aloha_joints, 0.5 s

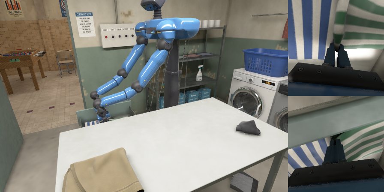R joints -18 37 36 12 -85 -73, 543 -18 734, -24 14 -96, -97 1 25, 4. L joints -7 31 48 7 -93 97, 543 130 734, -25 -9 -96, -97 0 25, 12. Torso joints 675. Base. Camera 702 1313 1476, -35 -85 -39, -92 39 -3
[-0.126, 0.543, 0.833, 0.123, -1.615, 1.700, 0.13, -0.313, 0.653, 0.632, 0.208, -1.481, -1.275, 0.04, 0.675, 0.000, 0.000, 0.000]

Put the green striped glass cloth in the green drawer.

[-0.123, 0.610, 0.700, 0.121, -1.560, 1.690, 0.07, -0.307, 0.777, 0.378, 0.212, -1.370, -1.306, 0.00, 0.675, 0.000, 0.000, 0.000]
